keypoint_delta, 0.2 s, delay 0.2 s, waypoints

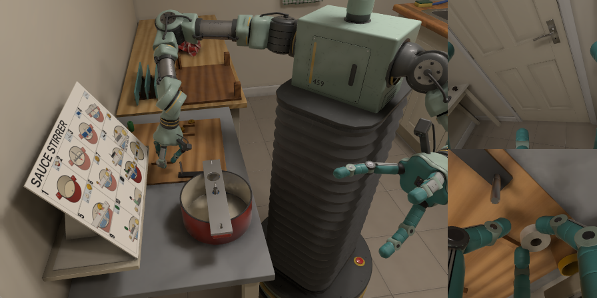R -221 715 857, -20 98 1, -93 -19 -31, 32, tips 0 -22 147, 22 12 147, -22 12 147. L 227 394 345, -88 7 -47, -47 -7 88, 142, tips 0 82 147, 71 -41 147, -71 -41 147. Base. Camera 788, -2 62 79, 100 3 0

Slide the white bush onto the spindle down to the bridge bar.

R534432467485497496512502505t500500500i491498497m509498497 L500500500501500500501500500 B501500500
